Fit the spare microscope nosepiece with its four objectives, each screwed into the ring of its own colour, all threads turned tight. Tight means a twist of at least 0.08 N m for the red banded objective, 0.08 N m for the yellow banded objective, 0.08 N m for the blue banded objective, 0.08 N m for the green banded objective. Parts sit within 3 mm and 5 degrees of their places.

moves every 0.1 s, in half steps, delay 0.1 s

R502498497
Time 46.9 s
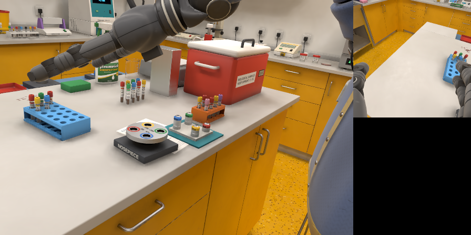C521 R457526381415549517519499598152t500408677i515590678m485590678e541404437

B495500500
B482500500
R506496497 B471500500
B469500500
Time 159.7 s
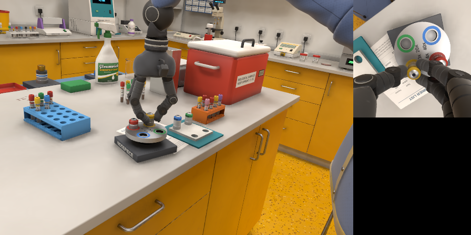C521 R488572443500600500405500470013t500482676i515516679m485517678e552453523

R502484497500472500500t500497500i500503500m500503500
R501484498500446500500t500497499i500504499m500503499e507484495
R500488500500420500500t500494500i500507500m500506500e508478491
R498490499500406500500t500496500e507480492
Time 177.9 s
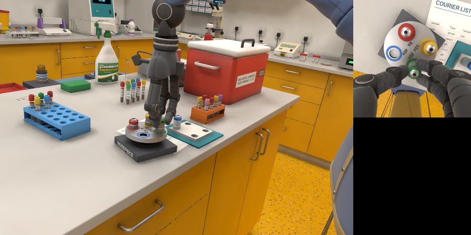C521 R495569432500600500546500589011t500484676i515515677m485519678e552440513

R504504497500600500500
R504504497502598501500
R504504497503598499500e491524511
R505504496501598498500
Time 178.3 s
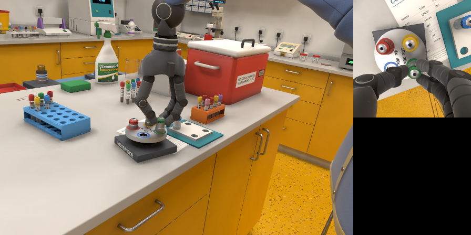C521 R494569432499600500594501535011t500483676i515515677m485519678e551445516

R505504496500598500500e495524513
R505504496500598500500
R505504496501600498500
R504504493501600498500e493524508
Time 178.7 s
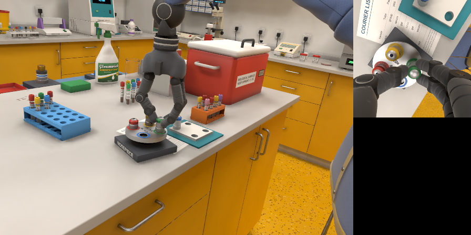C521 R495569433500600500593500464011t500483676i515515677m485519678e551449519

R504504493503598499500e494518506
R504504493502600501500e493522508
R504504493500598500500e494524510
R504504493500598500500e494524510
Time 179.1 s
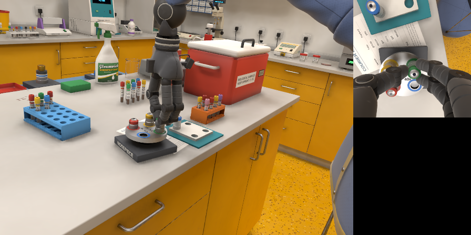C521 R495569433499600500545501411011t500483676i515515677m485518678e550452520

R502504492501598498500e492524509
R502504492501598498500e494524510
R502504492500600500500e496524511
R501502494500598500500e496524511
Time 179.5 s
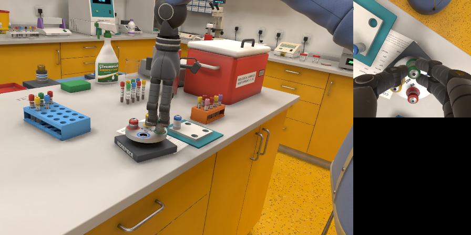C521 R496569433500600500475500403011t500483676i515515677m485518677e549455522

R501502494500594500500
R501504494500592500500e500502500
R501504494500580500500e510466487
R500502496500556500500e512454482
